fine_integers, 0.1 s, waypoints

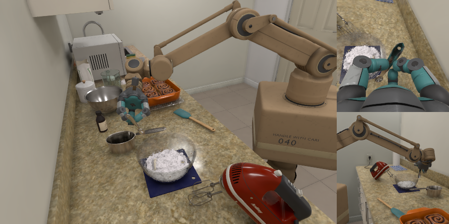R 498 -619 196, 81 25 -53, 17 -96 -20, 11, tips 0 -20 109, 10 6 110, -14 8 107. Camera 991 -296 559, -80 -31 -51, -32 95 -6
49760,-61935,19612,-25355,-834,-13640,1104,0,-2010,10913,969,559,11024,-1427,824,10707

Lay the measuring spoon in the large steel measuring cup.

49190,-65801,18239,-26934,618,-12374,0,0,-1718,10809,600,377,10666,-1386,831,10745
